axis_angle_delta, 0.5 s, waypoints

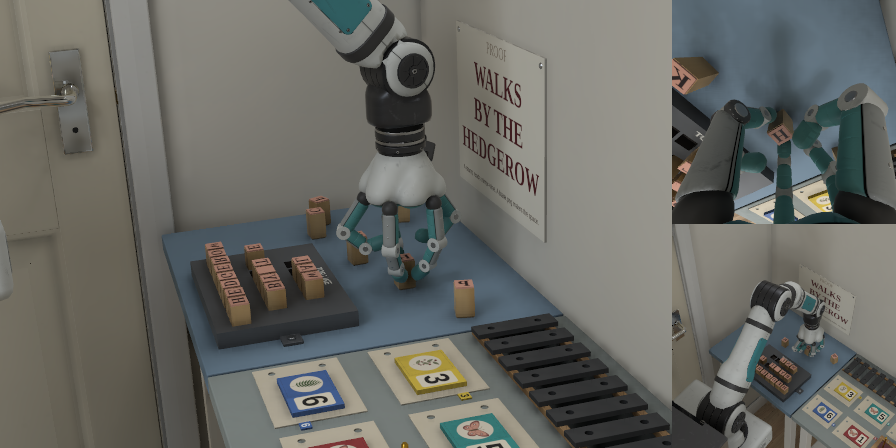R 640 51 32, 0 0 -100, -14 -99 0, 28, tips 0 -28 147, 26 -9 108, 11 15 147, -11 15 147, -26 -8 108. Camera 107 -1126 559, 33 88 -34, 93 -37 -6

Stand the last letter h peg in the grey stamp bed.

position: 0.0 0.0 0.0; rotation: -0.80 0.02 -0.60 0.8; gripper: 0.4; thumb: 0.0 0.7 0.0; index: 0.0 0.0 0.0; middle: -0.4 -0.5 0.0; ring: 0.3 -0.5 0.0; little: 0.0 0.0 0.0
